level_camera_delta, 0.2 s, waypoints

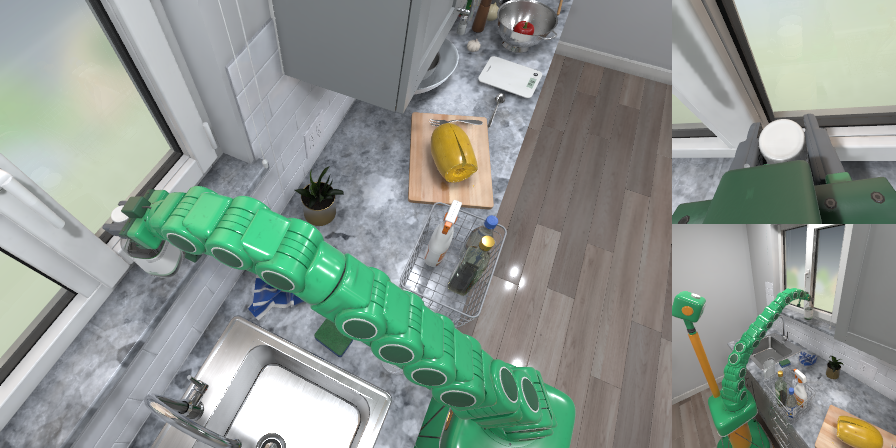R -415 643 380, -86 43 28, 31 0 95, 41. Camera 1169, -2 87 49, 100 2 0

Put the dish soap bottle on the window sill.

R501513500500500500490
